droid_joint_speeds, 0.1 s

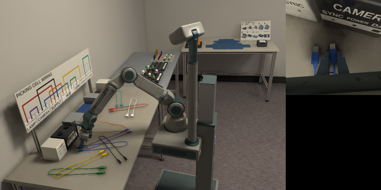R joints -18 44 22 93 -44 26 42, 608 347 16, 38 17 -91, 44 -90 1, 15. Torso joints 483. Base. Camera -282 1405 980, 34 -83 -44, -94 -34 -8

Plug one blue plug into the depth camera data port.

[0.04, -0.07, 0.04, 0.04, 0.03, 0.03, -0.03, 1.00, 0.000, 0.000, 0.000, 0.00]
